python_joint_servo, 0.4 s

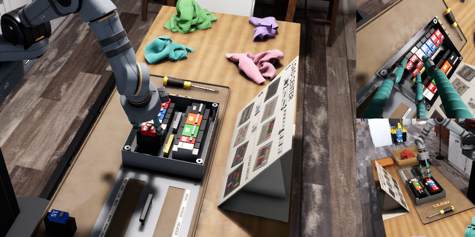R joints -23 47 45 103 19 59 -66, 555 44 946, 0 47 -88, 0 88 47, 51. Torso joints 827. Base. Camera 836 -934 1837, -15 75 -65, 97 22 3
arm.servo_j([-0.396, 0.819, 0.783, 1.791, 0.325, 1.026, -1.157])
arm.gripper.move(0.051)
torso.move(0.827)
base.move(0.000, 0.000, 0.000)

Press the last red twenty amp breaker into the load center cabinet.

arm.servo_j([-0.400, 0.823, 0.787, 1.795, 0.332, 1.014, -1.159])
arm.gripper.move(0.012)
